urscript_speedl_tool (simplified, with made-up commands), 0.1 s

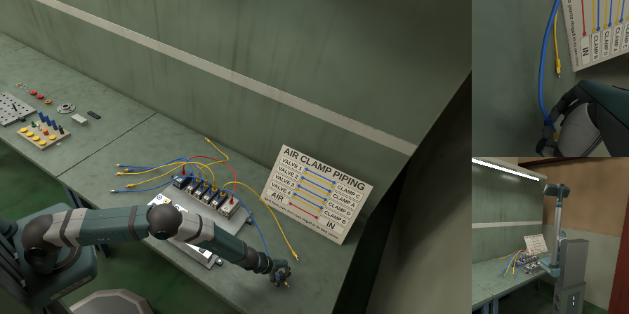R 291 1136 486, 42 79 -45, 73 0 69, 2, tips 18 34 106, 19 57 108, 7 44 66. Base. Camera 1156, 6 70 72, 100 -9 0

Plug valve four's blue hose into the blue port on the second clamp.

speedl(in_tool([-0.075, -0.005, -0.172, -0.07, 0.14, 0.26]), a=5)
rq_move(254)
set_thumb([0.001, -0.030, 0.021])
set_index([-0.004, 0.030, 0.020])
set_middle([0.000, 0.000, -0.009])
set_base([0.000, 0.000, 0.00])
